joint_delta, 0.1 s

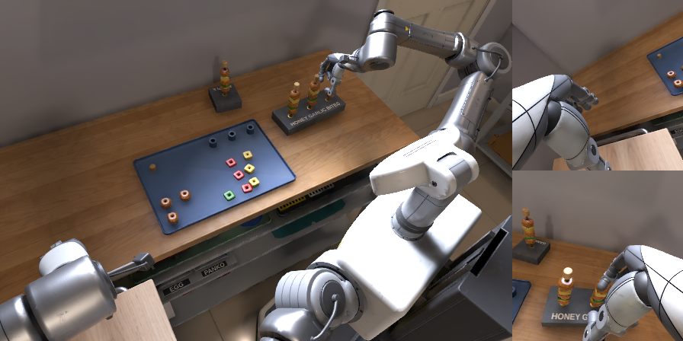R joints 58 95 -30 124 -99 82 -94, 504 -320 202, 14 28 -95, 85 -52 -3, 20, tips 16 25 122, 17 76 124, 7 47 80, -11 44 71. L joints 124 128 -86 108 -75 90 -172, 359 504 324, 0 0 -100, -100 0 0, 104, tips 9 10 133, 25 -112 135, 6 -113 135, -11 -113 131. Torso joints 556. Camera 33 485 967, 39 -45 -80, -69 -72 6

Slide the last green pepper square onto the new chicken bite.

R613351452548442702686499t500500500i500500500m500500500r500500500 L500501500500501500499500
